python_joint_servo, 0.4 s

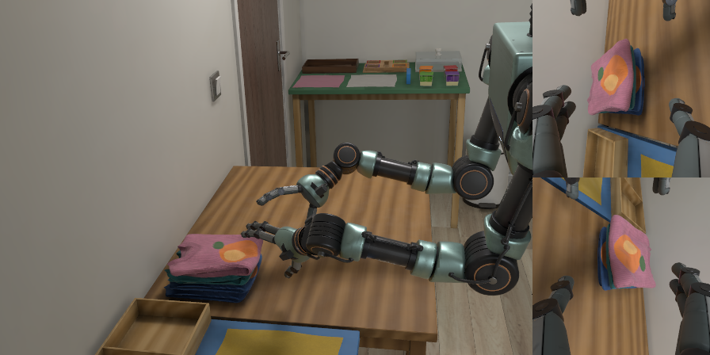R joints 8 -6 95 34 -59 -24, 616 -76 142, 65 55 -52, 62 0 78, 126, tips 0 -72 146, 12 72 147, -12 72 147. L joints 8 -6 95 34 -59 -24, 616 77 141, 65 -55 -52, -62 0 -78, 125, tips 0 72 146, 12 -72 147, -12 -69 147. Torso joints 783. Base. Camera 308 1276 861, 22 -89 -39, -97 -22 -7
right.servo_j([0.148, -0.103, 1.658, 0.599, -1.035, -0.418])
right.gripper.move(0.126)
right.move_thumb(0.000, -0.072, 0.146)
right.move_index(0.012, 0.072, 0.147)
right.move_middle(-0.012, 0.072, 0.147)
left.servo_j([0.147, -0.102, 1.658, 0.596, -1.032, -0.413])
left.gripper.move(0.125)
left.move_thumb(0.000, 0.072, 0.146)
left.move_index(0.012, -0.072, 0.147)
left.move_middle(-0.012, -0.069, 0.147)
torso.move(0.783)
base.move(0.000, 0.000, 0.000)

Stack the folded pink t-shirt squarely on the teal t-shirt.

right.servo_j([0.121, -0.098, 1.750, 0.555, -1.116, -0.335])
right.move_thumb(0.000, -0.075, 0.145)
right.move_index(0.012, 0.074, 0.146)
right.move_middle(-0.012, 0.074, 0.146)
left.servo_j([0.124, -0.098, 1.747, 0.545, -1.117, -0.331])
left.gripper.move(0.126)
left.move_thumb(0.000, 0.075, 0.146)
left.move_index(0.012, -0.074, 0.146)
left.move_middle(-0.012, -0.074, 0.146)
